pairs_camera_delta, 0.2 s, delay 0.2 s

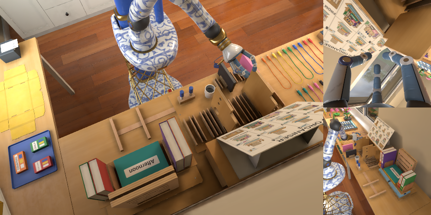R 387 -157 964, 65 76 -2, 70 -59 40, 30, tips 0 -23 146, 20 11 146, -20 11 147. Base. Camera 1129, -9 -42 -90

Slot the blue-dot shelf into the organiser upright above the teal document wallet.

position x=+19 y=-58 z=+80 rotation rx=+2.3 ry=+4.7 rz=+4.9 grip=+1 thumb thumb_x=+0 thumb_y=+0 thumb_z=+0 index index_x=+0 index_y=+0 index_z=+0 middle middle_x=+0 middle_y=+0 middle_z=+0 | base forward=+0 left=+0 turn_left=+0.0
